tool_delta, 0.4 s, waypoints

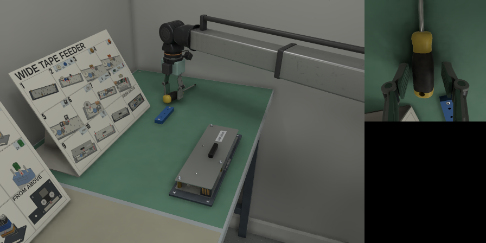R -33 534 1136, 0 100 0, 82 1 -57, 48. Base. Camera 561, 0 50 87, 100 0 0

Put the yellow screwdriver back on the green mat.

R494540406499500500500
